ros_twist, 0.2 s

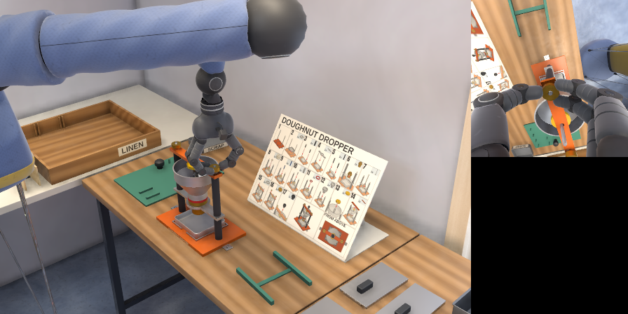R 601 -284 241, -1 0 -100, -92 40 1, 16, tips 0 -22 158, 15 18 160, -15 17 160. Base. Camera -269 -1366 1036, 58 66 -48, 74 -67 -3

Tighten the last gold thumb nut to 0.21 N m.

twist: {linear: {x: -0.001, y: -0.003, z: 0.004}, angular: {x: -0.03, y: -0.03, z: -1.80}}
gripper: {position: 0.002}
thumb: {thumb_x: 0.000, thumb_y: 0.000, thumb_z: 0.000}
index: {index_x: 0.000, index_y: 0.000, index_z: 0.000}
middle: {middle_x: 0.000, middle_y: 0.000, middle_z: 0.000}
cmd_vel: {linear: {x: 0.000, y: 0.000}, angular: {z: 0.00}}
